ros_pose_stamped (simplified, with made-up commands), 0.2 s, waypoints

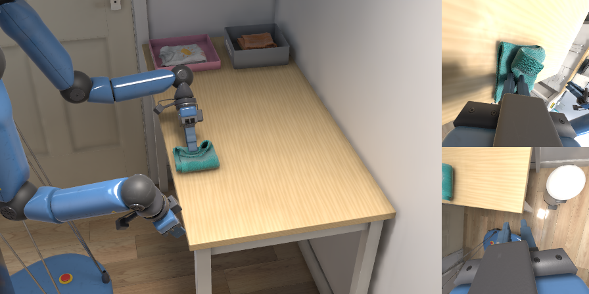R 448 -279 81, 37 33 -87, 31 -92 -22, 23. L 552 103 31, 2 -64 -76, 0 -76 64, 10. Base. Camera 349 -1309 1093, 16 79 -60, 98 -21 0
right_pose: {position: {x: 0.4482, y: -0.2792, z: 0.0807}, orientation: {x: -0.958, y: -0.128, z: -0.212, w: 0.146}}
right_gripper: {position: 0.0235}
left_pose: {position: {x: 0.5521, y: 0.1033, z: 0.0313}, orientation: {x: 0.939, y: 0.003, z: 0.009, w: 0.343}}
left_gripper: {position: 0.0100}
base: {forward: 0.0000, left: 0.0000, turn_left: 0.000}

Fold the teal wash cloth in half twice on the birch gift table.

right_pose: {position: {x: 0.4483, y: -0.2792, z: 0.0807}, orientation: {x: -0.958, y: -0.128, z: -0.212, w: 0.146}}
left_pose: {position: {x: 0.5522, y: 0.1033, z: 0.0300}, orientation: {x: 0.940, y: 0.003, z: 0.009, w: 0.342}}
left_gripper: {position: 0.0280}
base: {forward: 0.0001, left: 0.0000, turn_left: 0.000}
